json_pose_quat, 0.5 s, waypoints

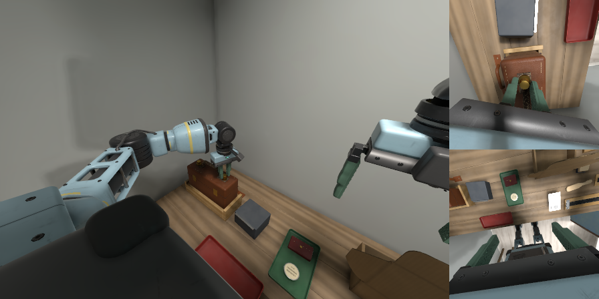R 361 -44 468, 0 0 -100, 0 -100 0, 110. L 507 382 213, 0 -1 -100, -93 37 0, 26. Base. Camera 95 56 658, 67 53 -51, 62 -78 0
{"right": {"position": [0.361, -0.044, 0.468], "rotation": [0.001, -1.000, 0.000, 0.001], "gripper": 0.110}, "left": {"position": [0.507, 0.382, 0.213], "rotation": [0.001, 0.562, -0.827, 0.003], "gripper": 0.026}, "base": [0.000, 0.000, 0.000]}

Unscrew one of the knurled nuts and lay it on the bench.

{"right": {"position": [0.360, -0.044, 0.469]}, "left": {"position": [0.506, 0.382, 0.213], "rotation": [0.001, 0.614, -0.790, 0.003], "gripper": 0.002}}
